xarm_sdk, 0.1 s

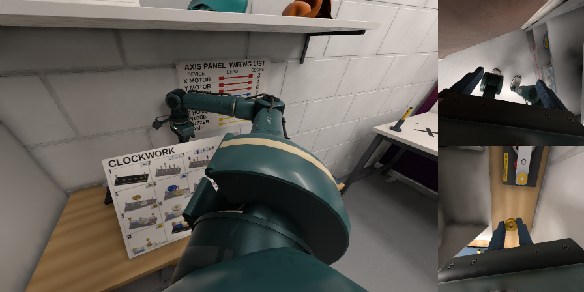R 351 -536 939, 0 0 -100, 84 -54 0, 24. L 292 112 665, 10 -5 -99, 13 -99 7, 110. Base. Head -72 34. Camera 56 -84 1312, 25 -78 -57, -95 -31 0
right.set_servo_cartesian([351.0, -535.9, 939.3, 179.9, 0.2, 57.2])
right.set_gripper_position(187)
left.set_servo_cartesian([291.6, 112.3, 664.6, 176.0, -5.4, 8.0])
left.set_gripper_position(850)
base.move(0.0, 0.0, 0.0)
head.move(-72.2, 34.5)

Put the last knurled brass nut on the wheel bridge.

right.set_servo_cartesian([397.0, -502.1, 935.9, 180.0, 0.3, 60.6])
right.set_gripper_position(0)
base.move(-0.1, -0.1, 0.0)
head.move(-72.1, 34.5)
